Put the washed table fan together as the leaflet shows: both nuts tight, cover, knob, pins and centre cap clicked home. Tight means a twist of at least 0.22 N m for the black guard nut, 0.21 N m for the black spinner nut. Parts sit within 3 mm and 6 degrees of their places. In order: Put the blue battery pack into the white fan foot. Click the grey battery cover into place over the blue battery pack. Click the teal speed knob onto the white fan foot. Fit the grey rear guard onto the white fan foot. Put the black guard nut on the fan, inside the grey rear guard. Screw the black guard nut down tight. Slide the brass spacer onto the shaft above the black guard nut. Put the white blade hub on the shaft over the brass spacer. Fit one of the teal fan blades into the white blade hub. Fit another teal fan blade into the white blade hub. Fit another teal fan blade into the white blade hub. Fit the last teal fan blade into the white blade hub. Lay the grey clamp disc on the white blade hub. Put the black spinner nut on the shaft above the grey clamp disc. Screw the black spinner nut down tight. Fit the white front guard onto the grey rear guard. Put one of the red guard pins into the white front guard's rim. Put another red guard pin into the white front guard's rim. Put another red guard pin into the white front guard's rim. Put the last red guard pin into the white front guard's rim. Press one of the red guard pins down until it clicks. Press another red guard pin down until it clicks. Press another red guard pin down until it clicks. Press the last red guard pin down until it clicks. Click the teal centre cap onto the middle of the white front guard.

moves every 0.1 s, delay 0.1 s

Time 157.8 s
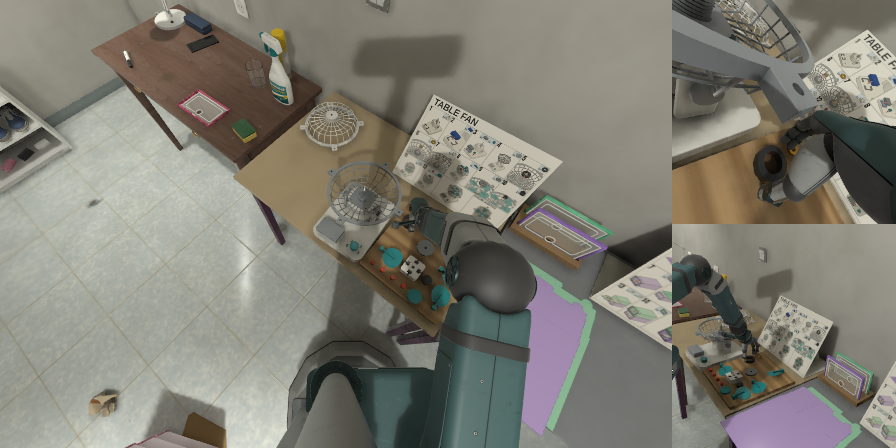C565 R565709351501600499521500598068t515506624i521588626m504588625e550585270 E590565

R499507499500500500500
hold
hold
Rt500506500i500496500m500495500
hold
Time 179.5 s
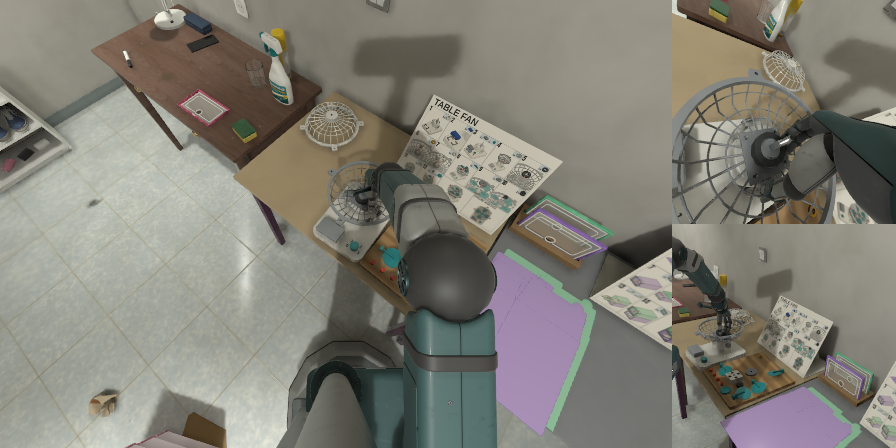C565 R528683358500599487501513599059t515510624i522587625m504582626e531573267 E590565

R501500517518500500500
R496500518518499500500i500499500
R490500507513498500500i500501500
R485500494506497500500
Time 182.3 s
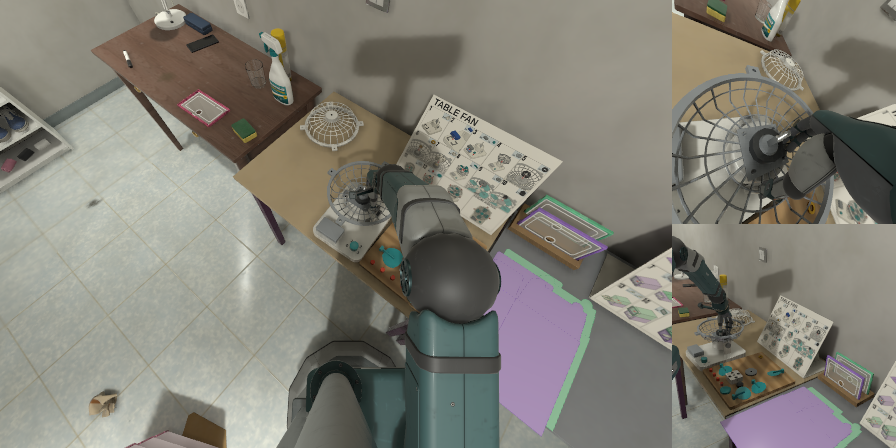C565 R528684358500599488501512599060t515510625i521588625m504582625e531573267 E590565

R493501501i500494500
Ri500495500
Ri500495500
R497500499t500497499i501498500m500503500
R496500500501497498500t500497500
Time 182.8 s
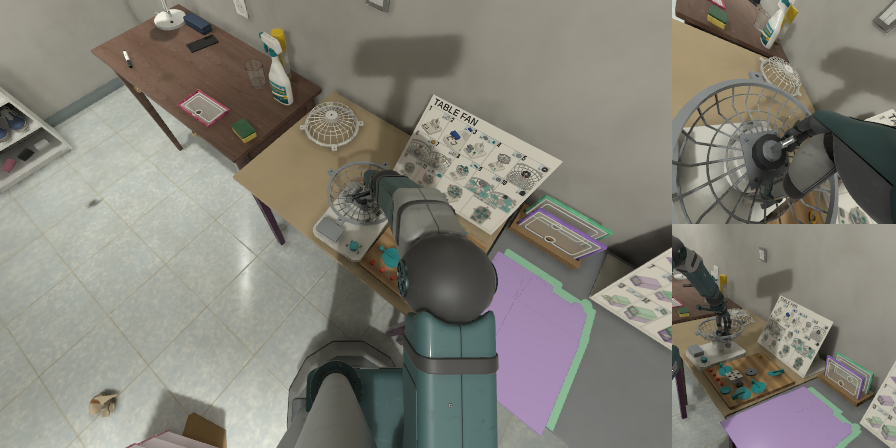C565 R526684359500600493500507600059t515510625i520585625m504583625e530572267 E590565

R494501501502494497500
R491502501504490494500t500499500
R489502502505486492500i501499501
R489502502505484490500
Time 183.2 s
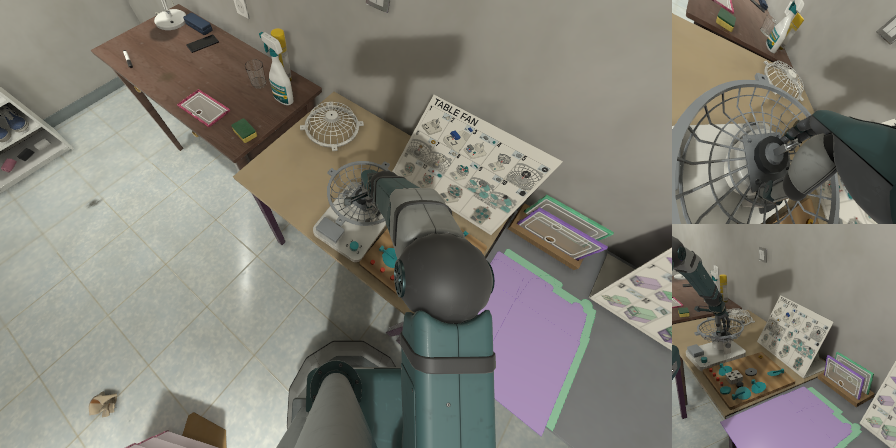C565 R525685360505600496492504600063t515507625i521585625m504586625e529573267 E590565

R491502501505484490500
R494501500505485490500i500501500
R496501499505485489500i499502499
R498501499504487491500
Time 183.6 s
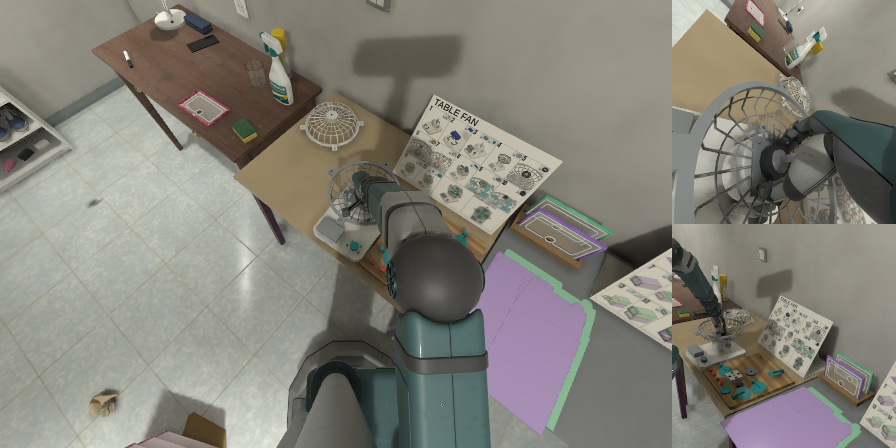C565 R522685361519598506470500595063t515507624i522584626m504586625e527573267 E590565

R498500500503491493500
hold
R500499499500498499500
hold
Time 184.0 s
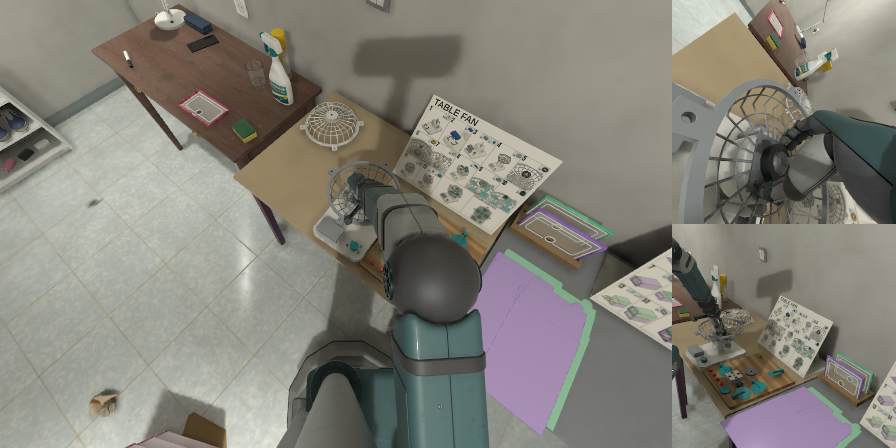C565 R522686361528595514457500590064t515507624i521586625m504586625e526572267 E590565

R500500500500500500500
Rt500504500i500496500m500497500
Rt500505500i500494500m500495500
Rt500505500
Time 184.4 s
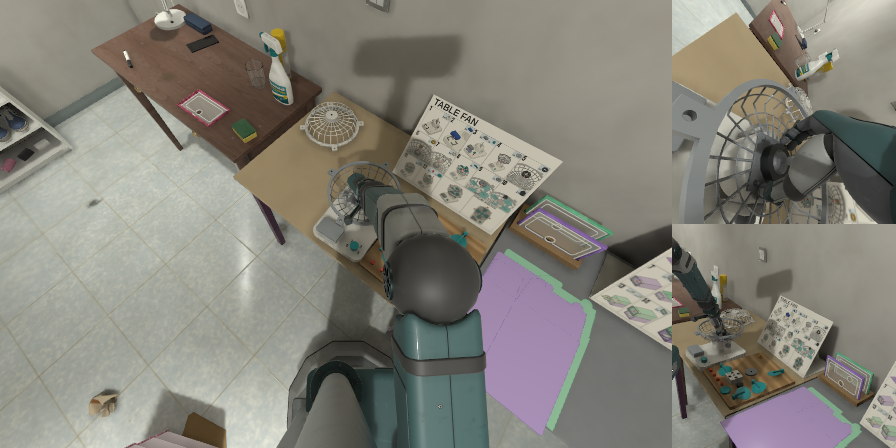C565 R522686361528595514456500590063t515508624i521585625m504585625e526572267 E590565

Rt500505500i500499500m500495500
Rt500504500m500496500
Rt500504500m500496500
Rt500504500i500501500m500496500
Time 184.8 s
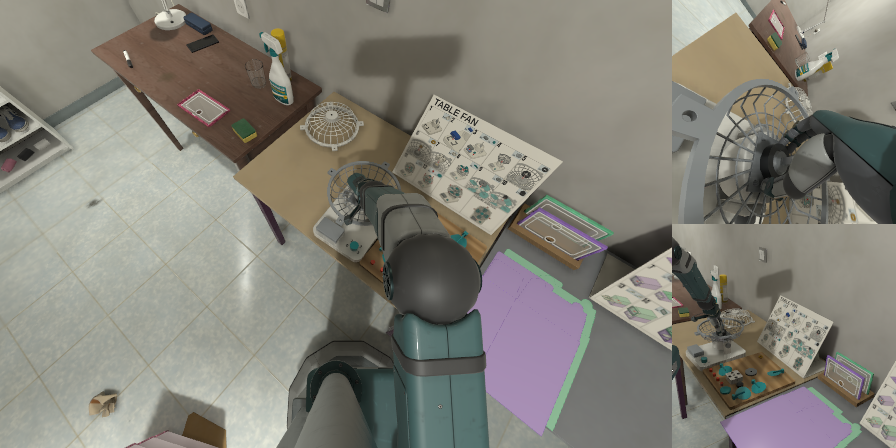C565 R522685361528595514457500590051t515514624i521581625m504579625e526572267 E590565

Rt500504500m500501500
Rt500508499i500494500m500498500
Rt501520497i500486499m500493499
Rt503530492i500479496m501488497
R500500500500502501500t503530492i500483497
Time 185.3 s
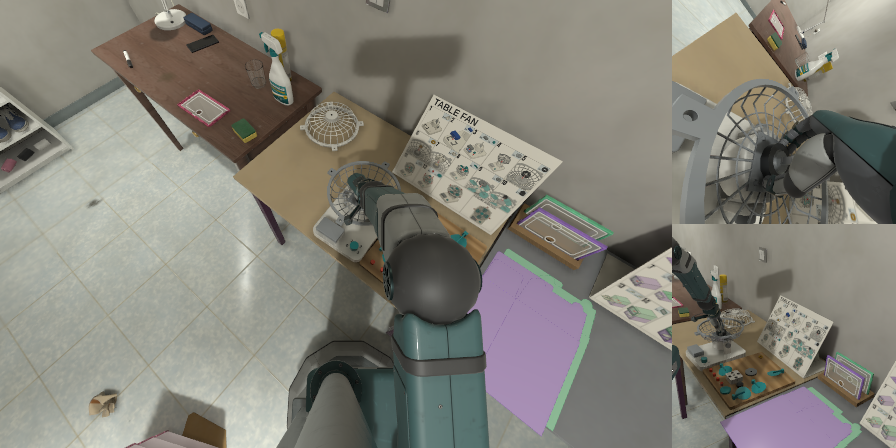C565 R522685361528595514457500590045t515517624i521577625m504578625e526572267 E590565

R500500500499503503500t503532491i499482496m501486497
R500500500498505504500
R500500501498506505500
R500500501498507506500
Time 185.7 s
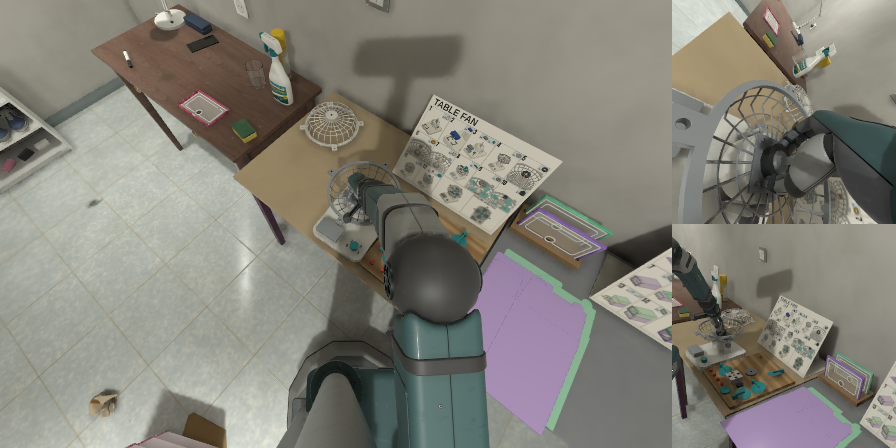C565 R522686361525596511462499592044t513518624i521576625m504578625e526573267 E590565

R501500501498508506500
R501500501498507505500
R501500501498506504500t507532491
hold
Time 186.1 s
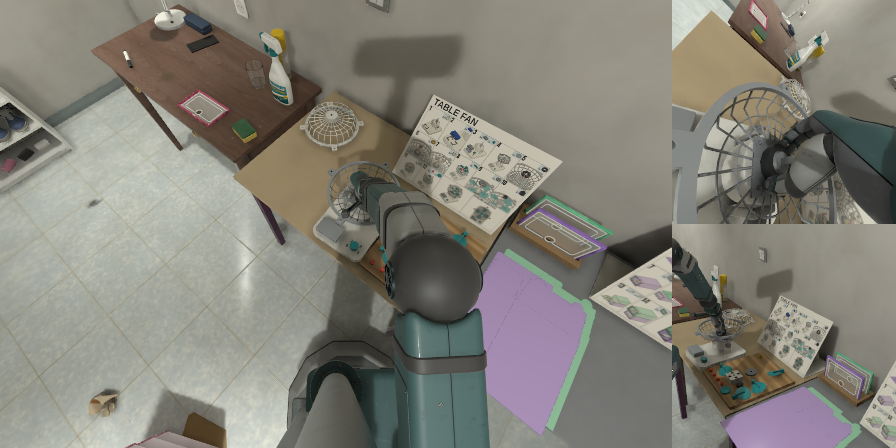C565 R522686361518598506471499596044t511518624i521576625m504578625e527573267 E590565

hold
R501500500499502501500t509532491
R501500500499504503500
R502500500499505504500
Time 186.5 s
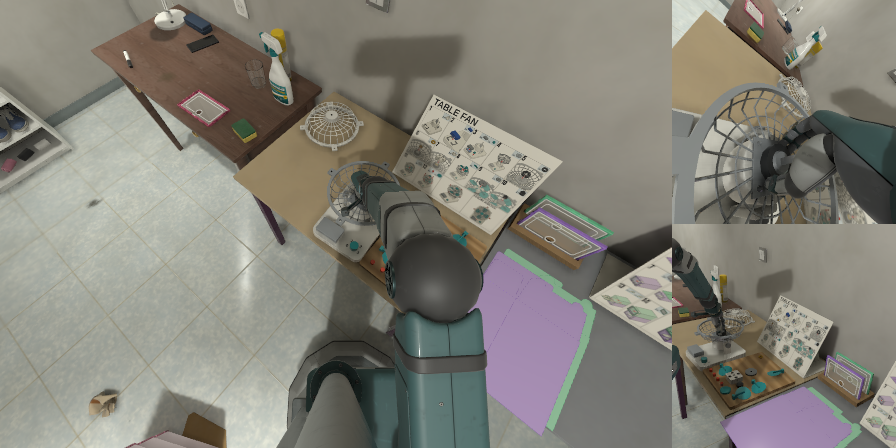C565 R522686361516599505474500596044t512518624i521576625m504578625e527573267 E590565

R501500500499505504500t510533491m500487497
R501500500499505503500
R501500500499504503500
hold
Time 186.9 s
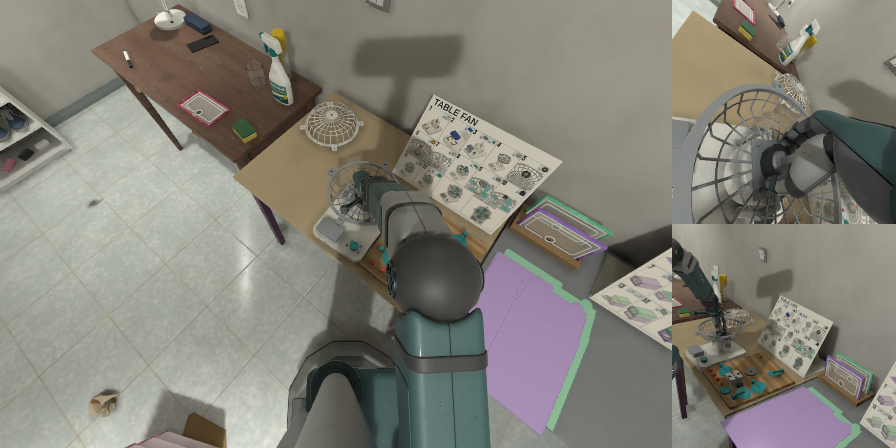C565 R522686361512599503480500598044t512518624i521576625m503577625e527573267 E590565

Rt511532490
hold
Rt512533490
R501500500500501501500
R501499500500502502500
R501499500500504502500
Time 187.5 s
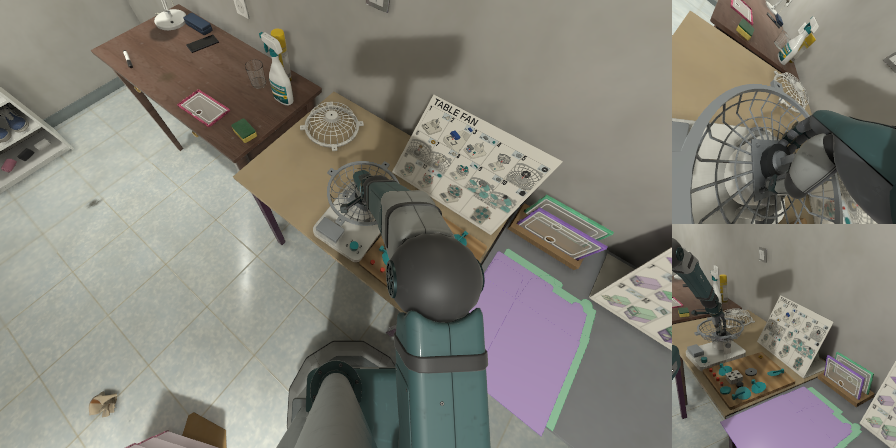C565 R522686361511599502481500598044t512518624i521576625m503577625e527573267 E590565

R501500500500505503500t513532490
R501500501499506504500
R501499501499506504500
R501499500500505503500
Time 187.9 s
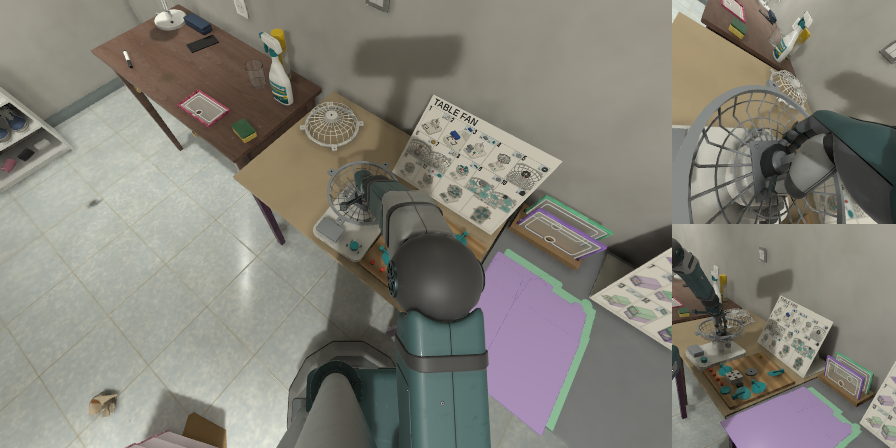C565 R522686361507600501487500599043t512518624i521576625m503577625e527574268 E590565

R501499500500503502500t514533490
hold
hold
R500499500500502502500t516533490i498482496
R501499500500504503500
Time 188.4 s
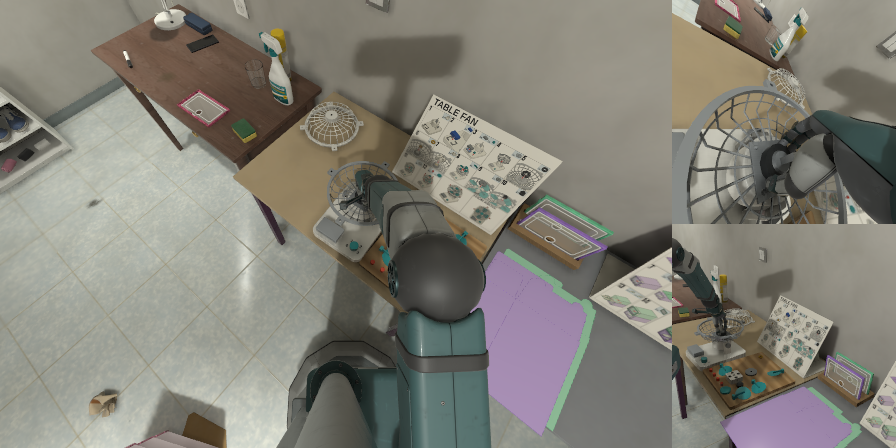C565 R522686361506600501489500599043t512518624i522576625m503577625e528573267 E590565

R501499500500505504500
R501499500500506504500
R501499500500506504500
R501499500500505503500
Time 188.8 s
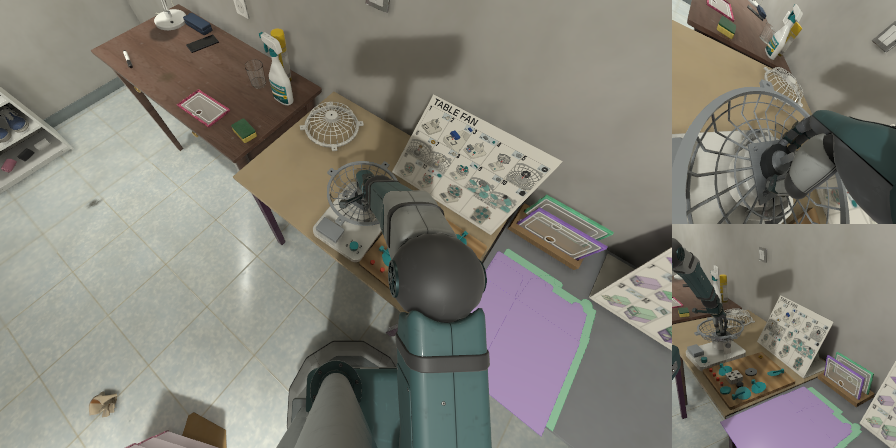C565 R521686361502600500494500600043t511518624i521576625m503577625e528573267 E590565

Rt518533490
hold
R501499500500502501500
hold
Rt519533490
R501500500500503502500
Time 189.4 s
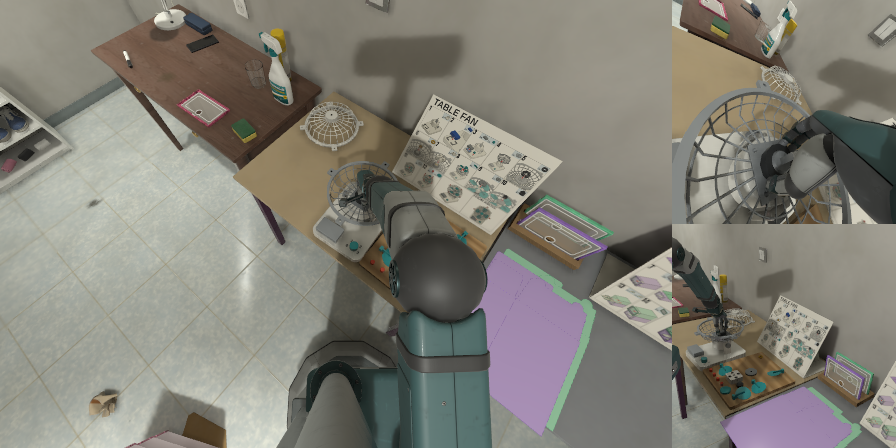C565 R521686361500600500497500600043t511518624i521576625m503577625e528573267 E590565

R501500500500504503500
R501499500500506504500
R502499500500507505500
R502500500500506504500
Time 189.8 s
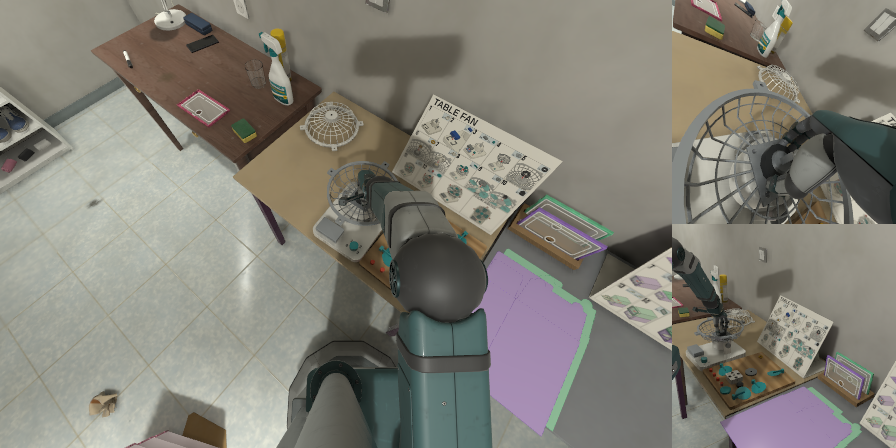C565 R521686361496600500502500600043t511518624i521576625m503577625e528573267 E590565

R502500500500505503500
hold
R501499500500503502500
hold
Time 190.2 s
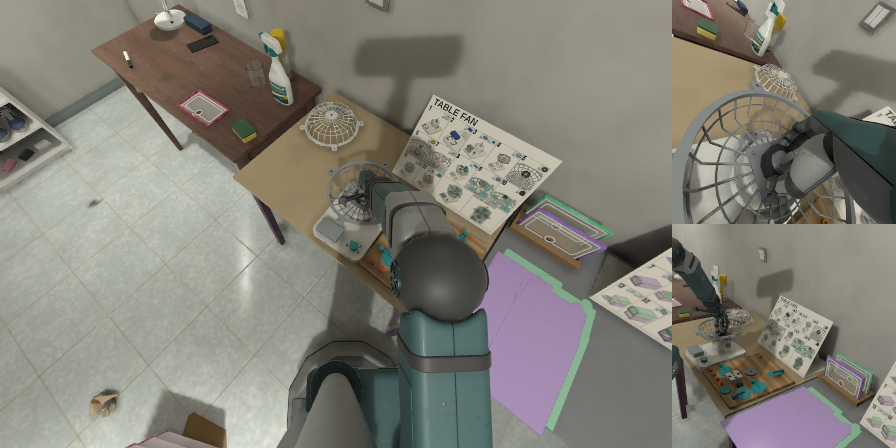C565 R521686361494600501506500600044t511518624i521576625m503577625e528573267 E590565

hold
hold
R503500501500503502500
R503500501500505503500
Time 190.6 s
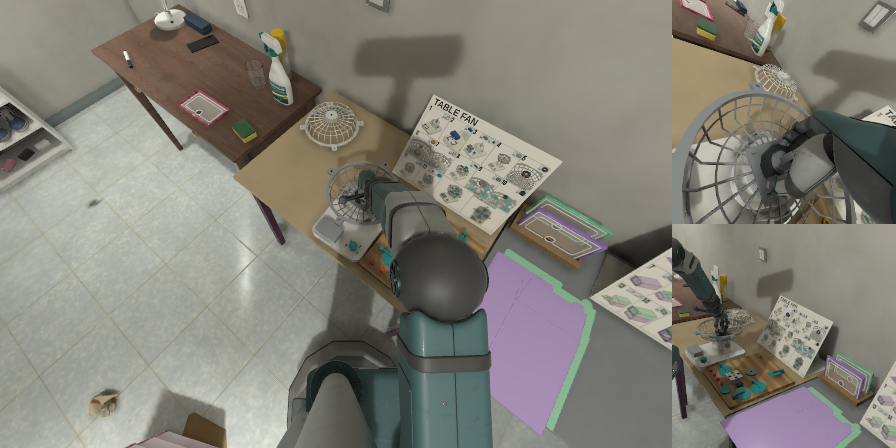C565 R521686361493600501506500600044t511518624i521576625m503577625e528573267 E590565

R504499500500506504500
R504500500501507504500
R503500500501507504500
R503499500500506504500
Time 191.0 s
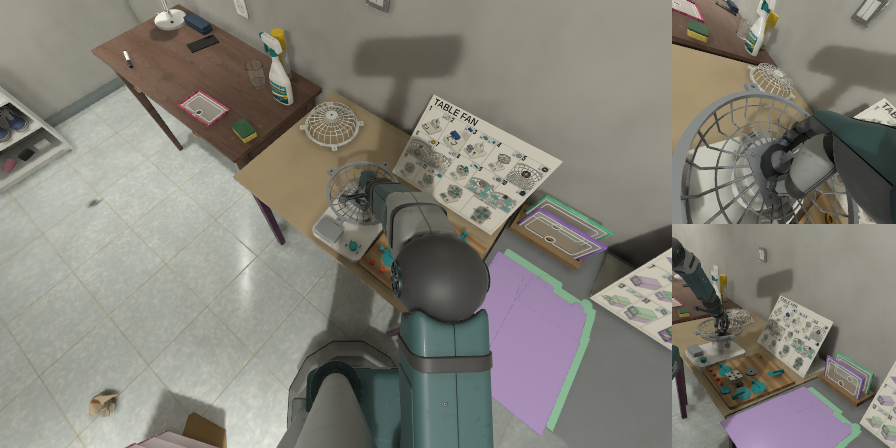C565 R521686361489599502512500599043t510518624i522576625m504577625e528573267 E590565

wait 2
Rt515525494i498486497m500490497
Rt506509499i499495499m500496499
Rt500499500i500501500m500501500
Rt501497500i500503500m500503500
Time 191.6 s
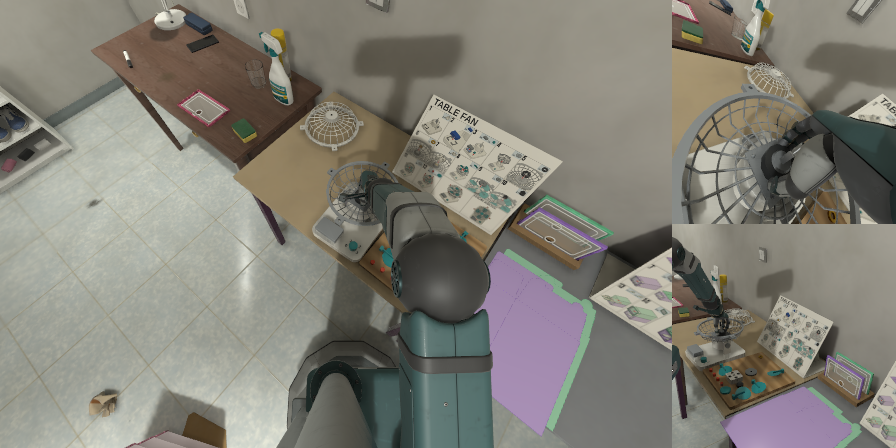C565 R521685361487599502515500599045t508518624i522577625m503578625e529573267 E590565

Rt502495500i500505500m500505500
Rt505487500i500512500m500512500
Rt506489500i499509500m501507500
Rt504494500i499505500m501502500
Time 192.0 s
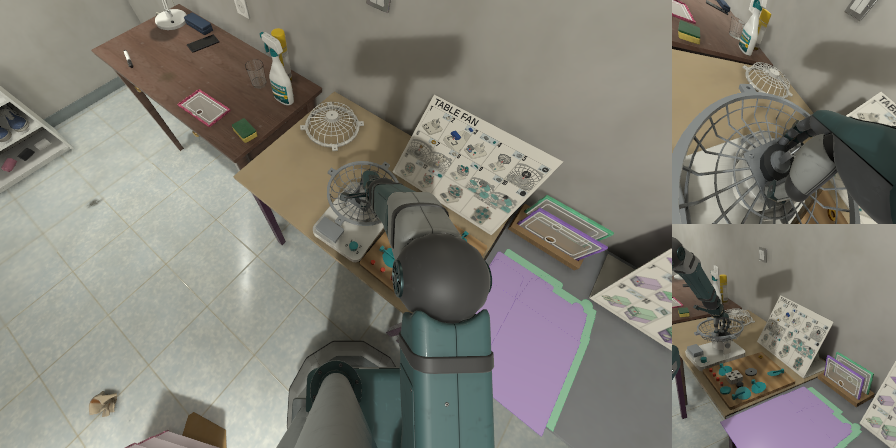C565 R522685361487599502516500599061t511509624i522582625m503587625e529573267 E590565

Rt502500500i499505500
hold
Rt501502500i499506500
R502496501i499507500
R501491501
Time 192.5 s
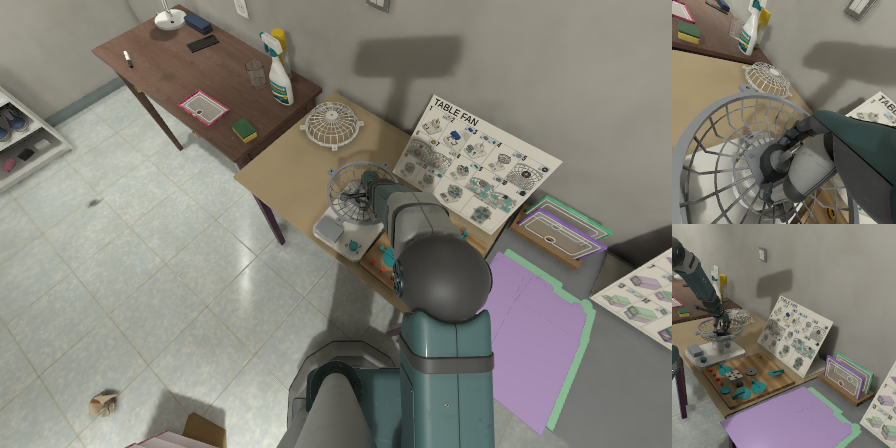C565 R522685361486599502516500599063t515507624i521584625m504586625e529573267 E590565

R500481501500497498500i500502500
R499473500500493495500i501498500
R499469499500490493500i501497500
R499471499499489492500
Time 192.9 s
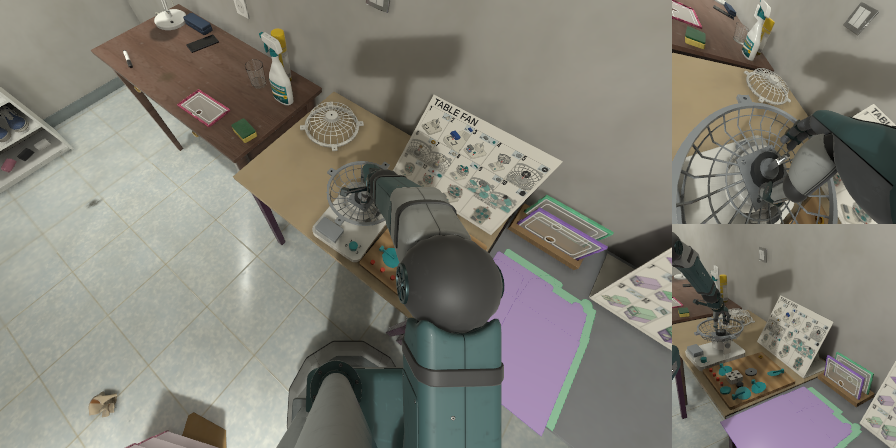C565 R522676362491600502510499600065t515507624i521588625m504586625e529568265 E590565

R498478500499490493500
R498486500499494496500
R499494500500497498500
hold
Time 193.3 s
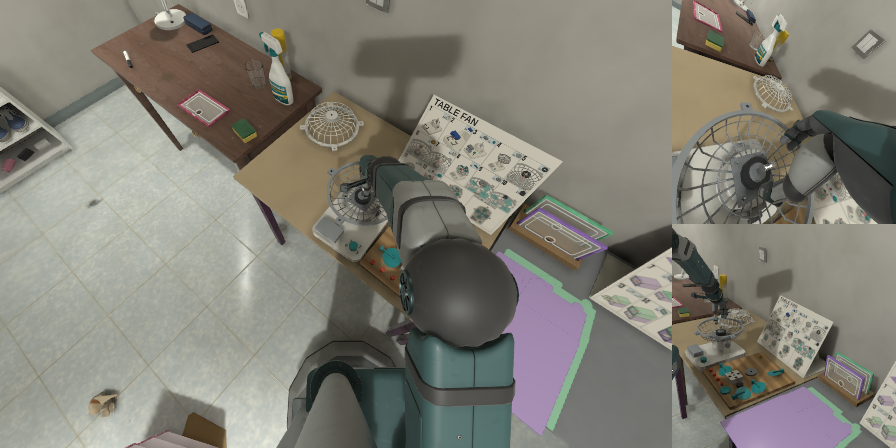C565 R522668361499600500498500600064t515507624i521587625m504586625e529563262 E590565

R500499500
hold
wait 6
Rt500498501i499502501m500496499
Rt500493501i497508501m500482491
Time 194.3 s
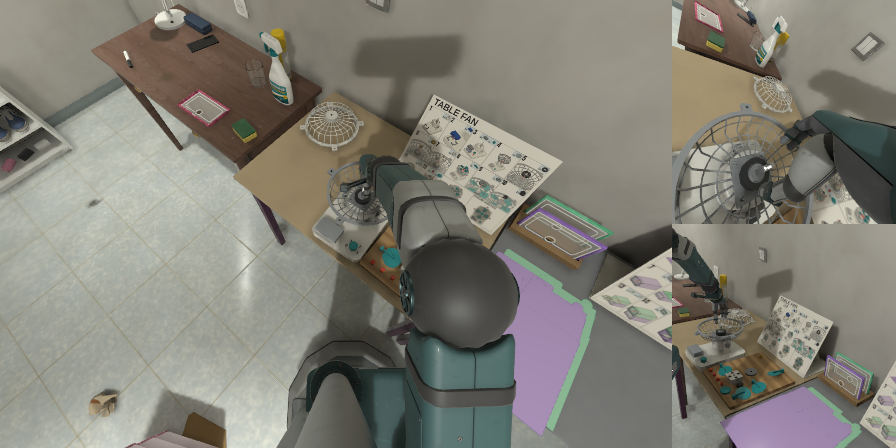C565 R522668361500600500497500600064t515507624i521587625m504586625e529563261 E590565

Rt500486500i495514499m501462471
Rt500484499i495515498m502463457
Rt501488498i497511497m502478464
Rt500494499
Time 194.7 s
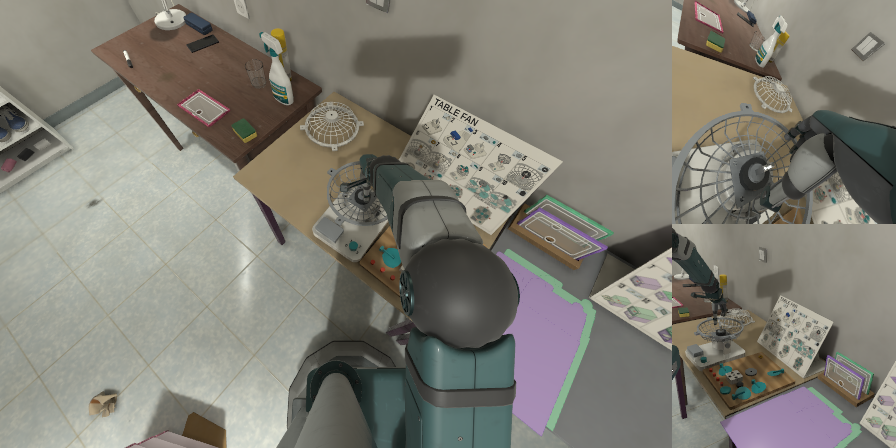C565 R522668361500600500497500600068t515492624i516603625m506546590e529563261 E590565

Rm500498493
Rt500499500i500501500m500500495
Rm500500496
hold
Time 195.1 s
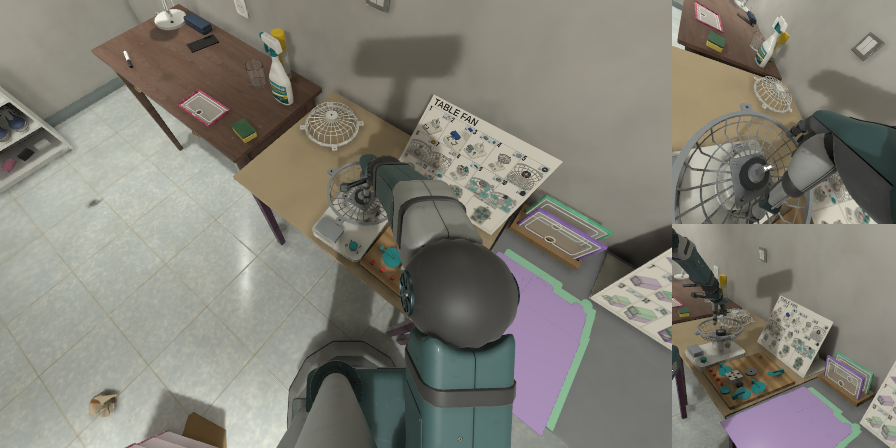C565 R522668361500600500497500600072t515488623i516606623m506543576e529563261 E590565

hold
Rt500504501i500492502
Rt500511501i500483499
Rt500512501i500484498
Rt500512499i500487492
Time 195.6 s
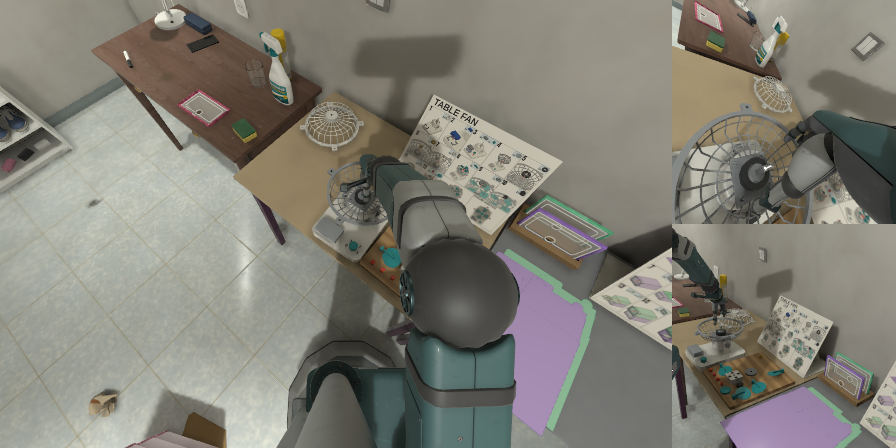C565 R522668361500600500497500600063t515492624i516597625m506543575e529563261 E590565

Rt499511494i500487484
Rt500512487i501489486
Rt501511484i501491491
Rt501510487i500498497
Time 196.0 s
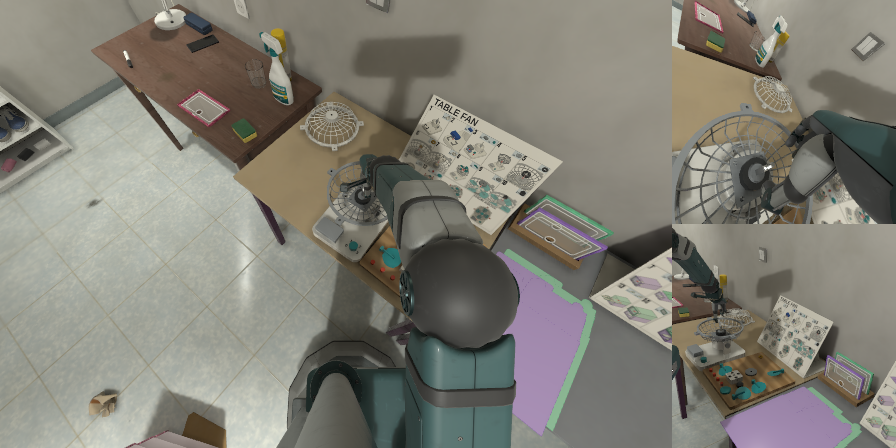C565 R522668361500600500497500600034t516511616i516576609m506543575e529563261 E590565

Rt500507495i500499499
Rt499503500i500495499m500500498
Rt500501499i500497500m500500499
Rt500503498i500497500
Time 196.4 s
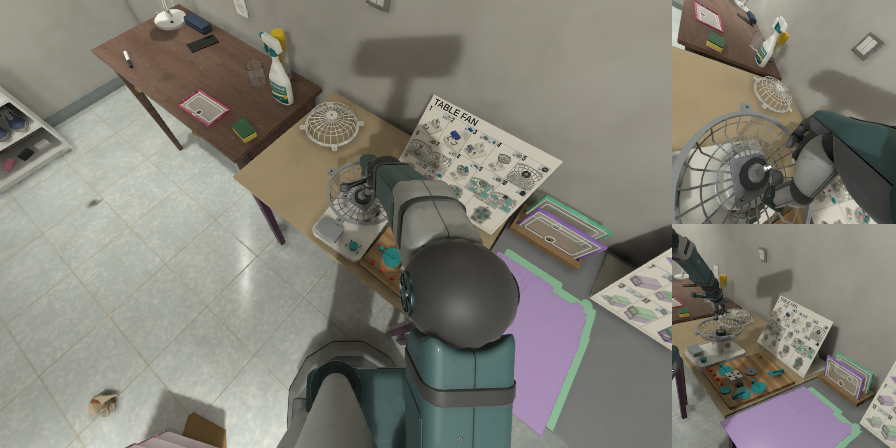C565 R522668361500600500497500600024t516519608i517572607m506544574e529563261 E590565

Rt501511496i501492498m500500498
Rt500501499i500499500m500500501
Rt501504499i501495499m500500499
Rt500498501i499504501m500500502
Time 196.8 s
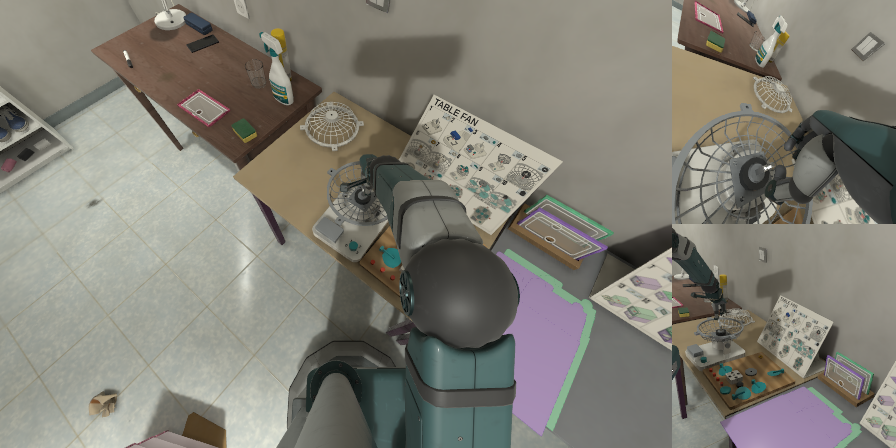C565 R522668361500600500497500600016t516524605i517568606m506543573e529563261 E590565

Rm500500501
Rt500498501i499504501
hold
hold
B500500498
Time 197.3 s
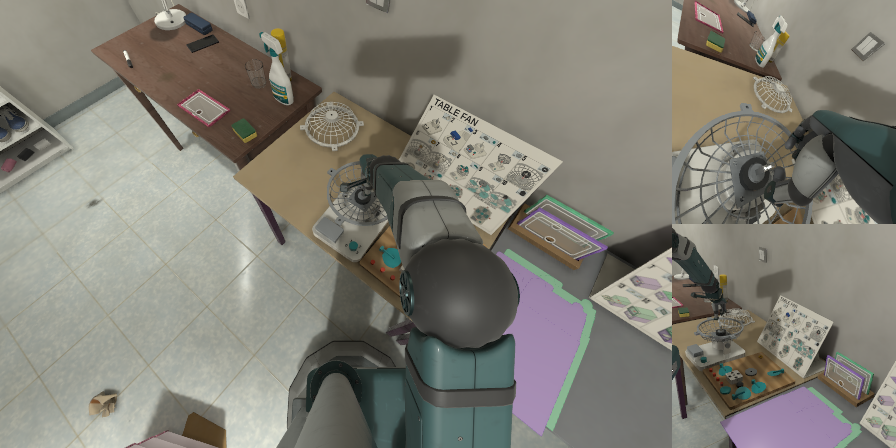C565 R522668361500600500497500600019t517523606i517571607m506543574e529563261 E590565

B500500490
B500500478
R502500500 B500500465
B500500453
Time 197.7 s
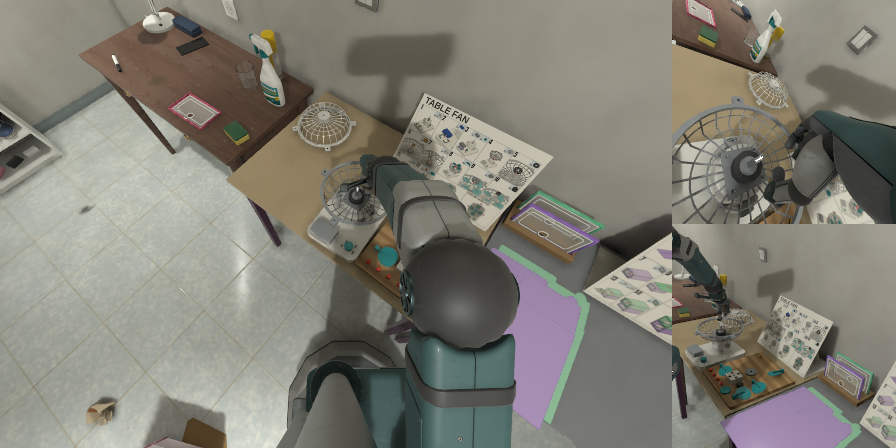C565 R522668361500600500497500600019t517523606i517571607m506543574e528563262 E590565

R501500499 B500500443
R501500499 B500500435
B500500429
B500500424
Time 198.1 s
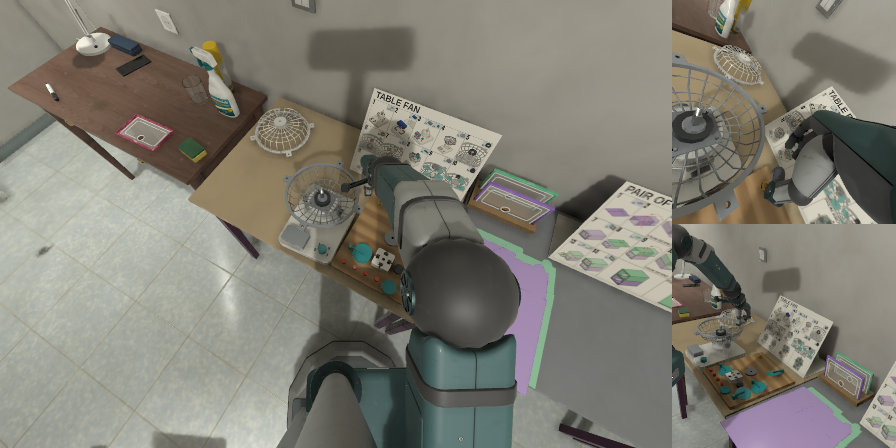C565 R523668361500600500498500600019t517523606i517571607m506543574e527563262 E590565

B500500421
R501499500 B500500421
B500500424
B500500427
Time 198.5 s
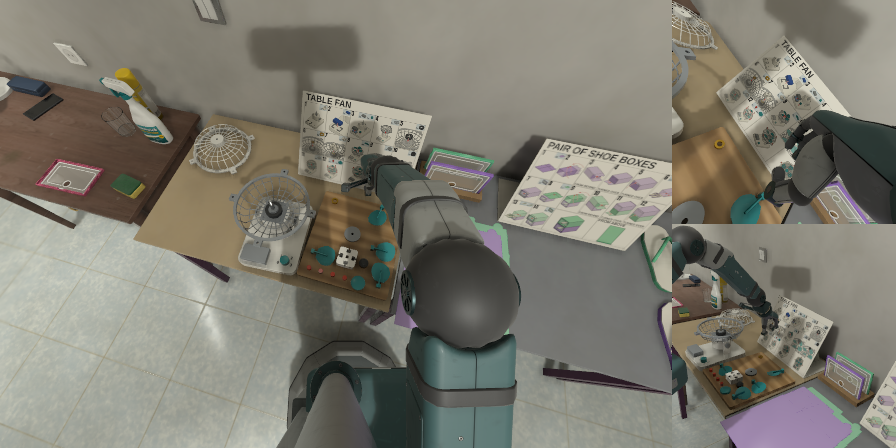C565 R523668361500600500498500600019t517523606i517571607m506543574e527563262 E590565

R500500499 B500500433
B500500441
R499500500 B500500451
B500500462
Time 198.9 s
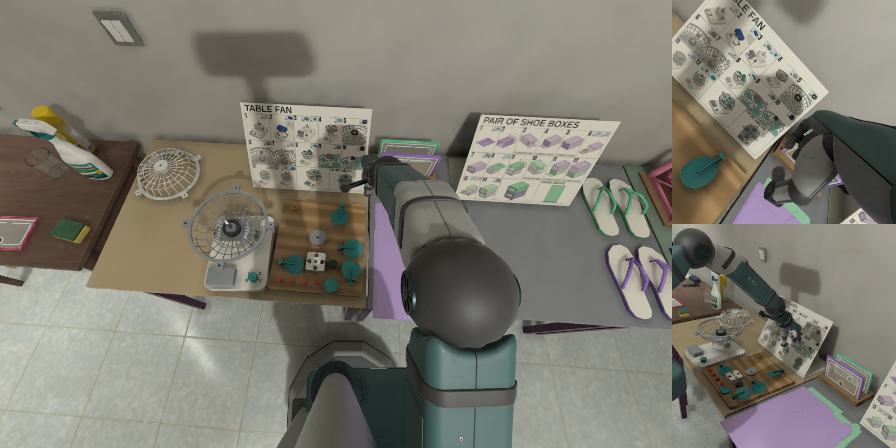C565 R523668361500600500498500600019t517523606i517571607m506543574e527563262 E590565

B500500474
R499499499 B500500487
B505500496
R499500500 B518500500
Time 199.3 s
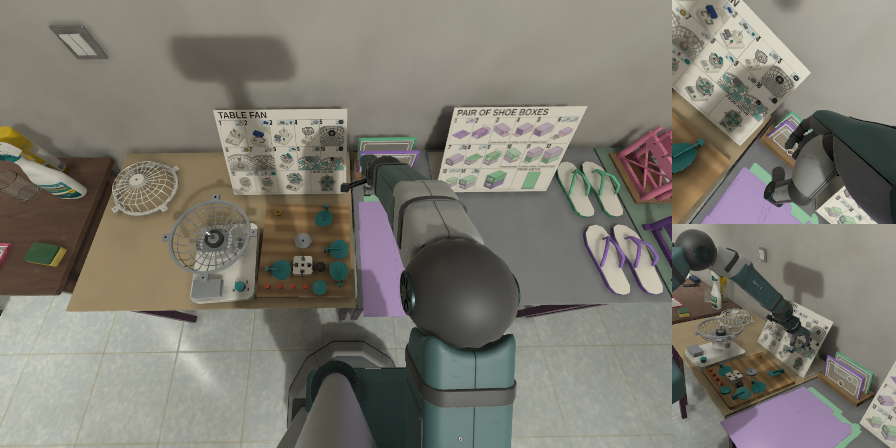C565 R522668361500600500498500600019t517523606i517571607m506543574e528563261 E590565

B533500501
R504500500 B541500501
B539500500
B528500500
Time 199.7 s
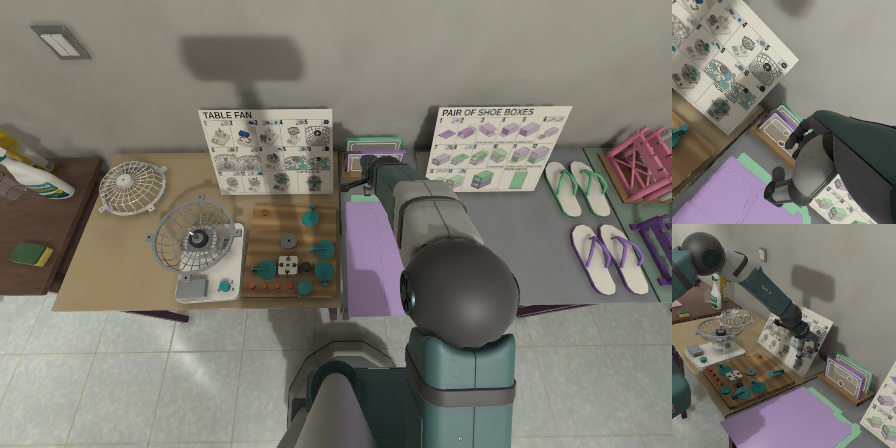C565 R522668361500600500498500600019t517523606i517571607m506543574e526563262 E590565

B512500502
B501500508
B498500520
R499500500 B499500533
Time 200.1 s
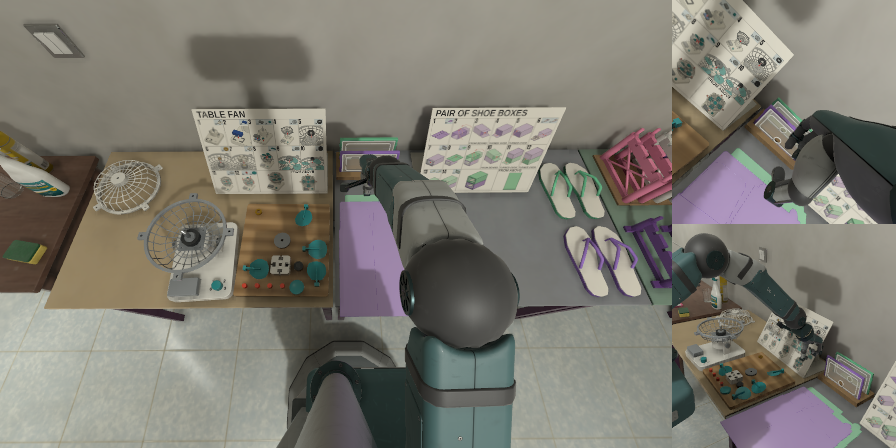C565 R522668361500600500497500600019t517523606i517571607m506543574e529563261 E590565

B500500545
B500500555
R498499499 B500500565
B500500571
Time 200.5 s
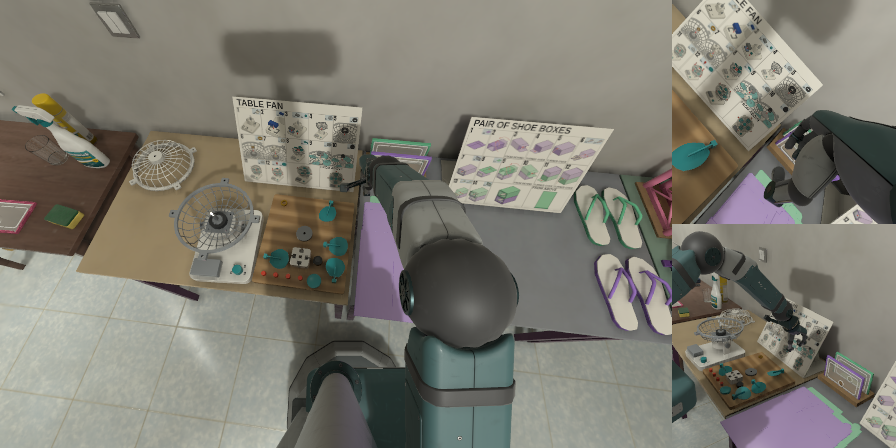C565 R522668361500600500497500600019t517523606i517571607m506543574e530563261 E590565

B500500575
R500500500 B500500578
B500500578
B500500577
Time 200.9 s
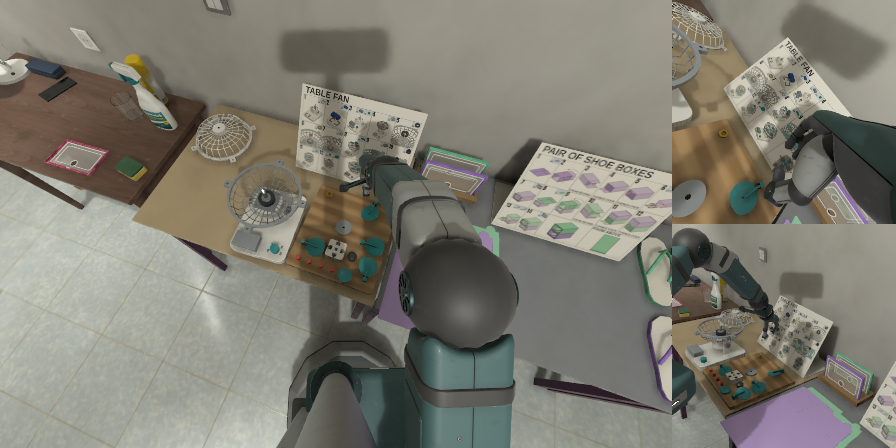C565 R521668361500600500497500600019t517523606i517571607m506543574e530563261 E590565

B500500573
B500500566
B500500558
B500500549
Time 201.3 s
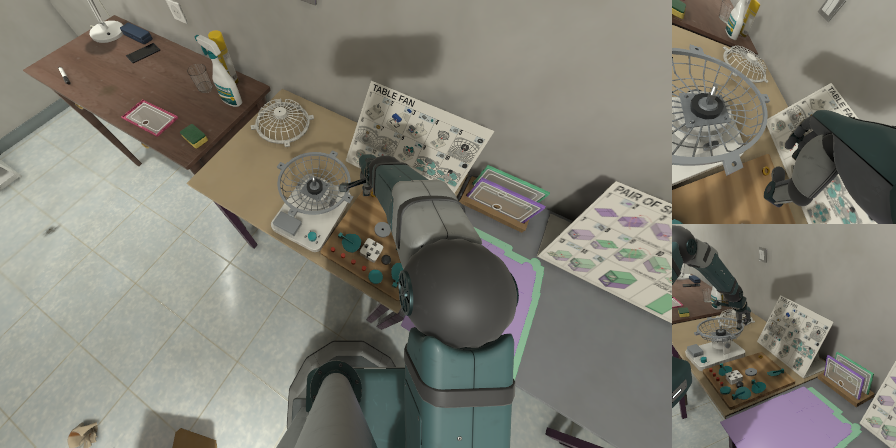C565 R522668361500600500497500600019t517523606i517571607m506543574e529563261 E590565

R501500500 B500500537
B500500525
R501500499 B500500512
R501499499
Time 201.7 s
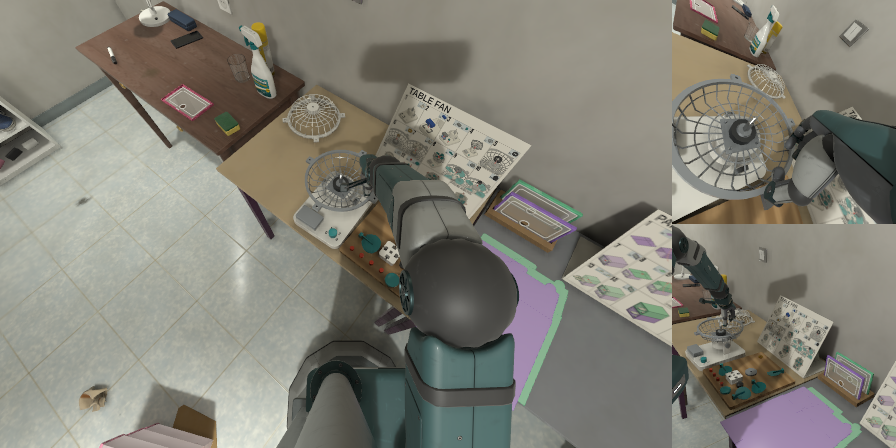C565 R522668361500600500497500600019t517523606i517571607m506543574e529563261 E590565

hold
hold
hold
R504503502500500499500
R511506505500499498500
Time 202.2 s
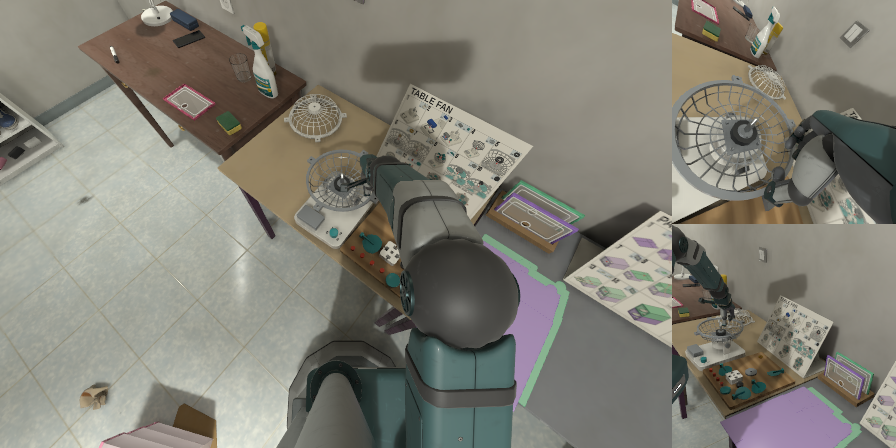C565 R522668361500600500498500600019t517523606i517571607m506543574e529563261 E590565

R520512510501498496500
R529518514501498495500
R538523517501497493500
R545526519501497492500
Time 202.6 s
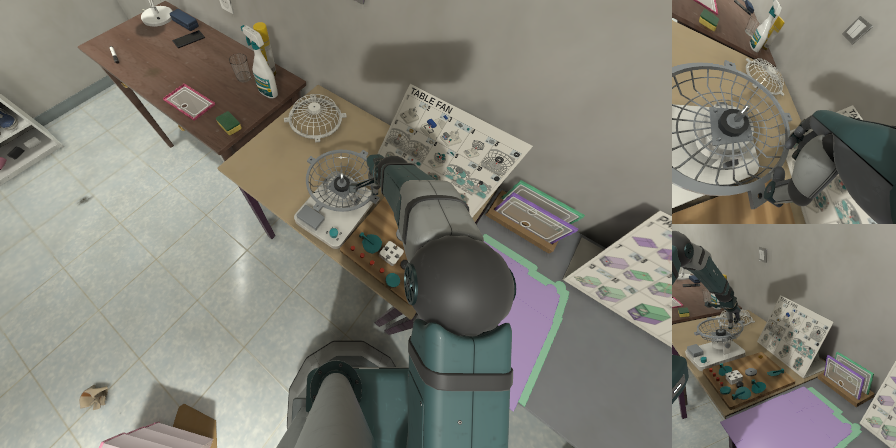C565 R530673365505600501495499600019t517523606i517571607m506543574e532568265 E590565

R547529518501496492500
R547532516501496492500
R542538513501497493500
R535545510501498494500
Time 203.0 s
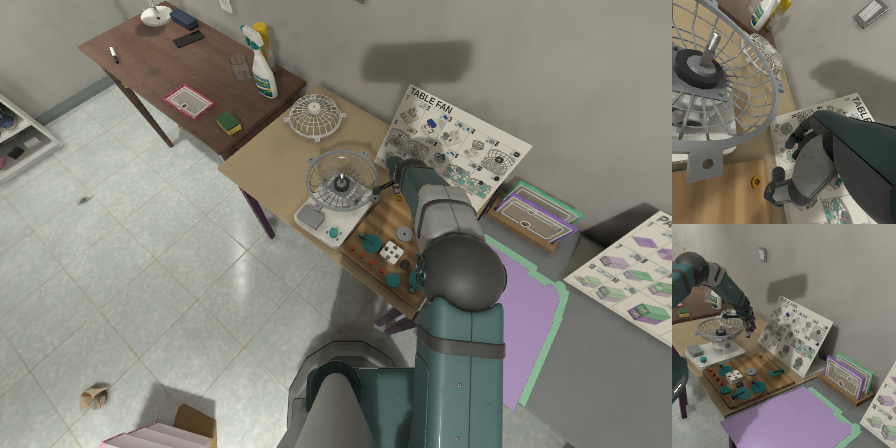C565 R549685373516599502490500599019t517523606i517571607m506543574e539583271 E590565

R523546505
R512541502501499498500
R504529501
R501519500
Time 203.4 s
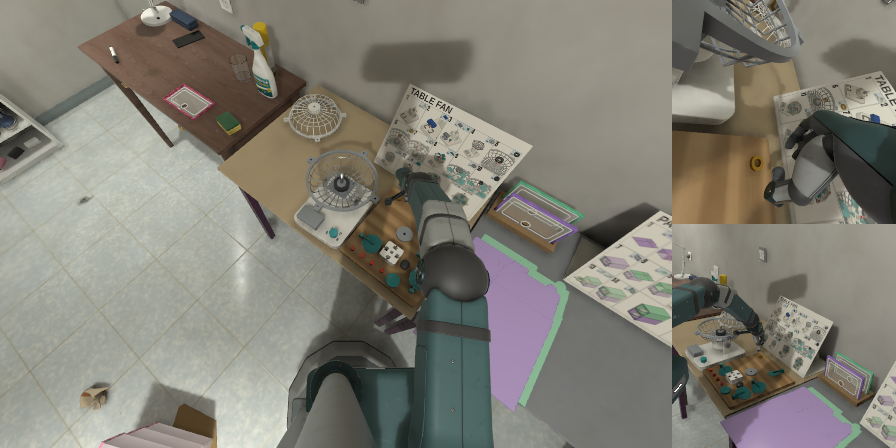C565 R560703376522598502487500599019t517523606i517571607m506543574e544602274 E590565

hold
R500503499
hold
hold
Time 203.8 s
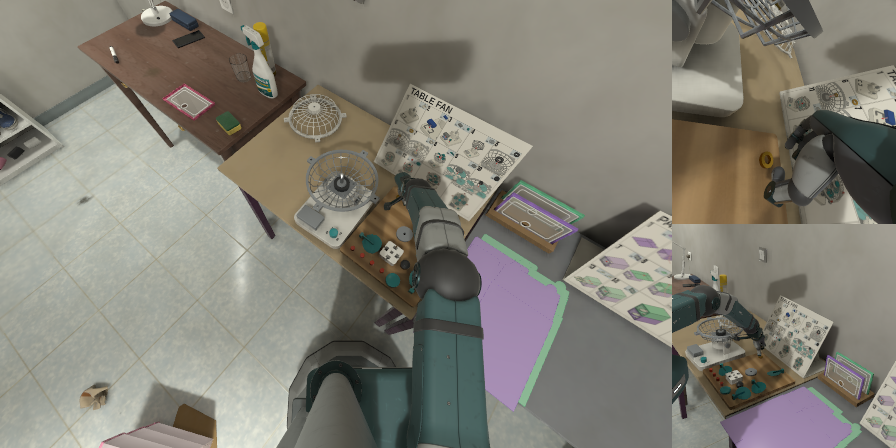C565 R560708376522597503487500599019t517523606i517571607m506543574e544606274 E590565

R500499500
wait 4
R500503500
R499507501
R499513501
